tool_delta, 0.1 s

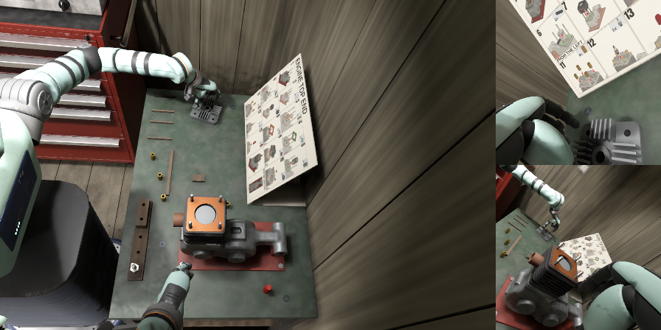R -40 715 148, 7 98 20, 35 -21 91, 49, tips 12 -3 105, 13 82 105, 6 37 62. L -18 949 827, 0 100 -1, -88 -1 -47, 44, tips 13 -1 105, 13 -78 105, 5 -37 63. Base. Camera 1797, 11 85 52, 99 -13 0

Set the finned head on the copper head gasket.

R500500500500500500499t500500500i500500500m500500501 L488493509500500497501t500501499i500500500m500500500 B500500500
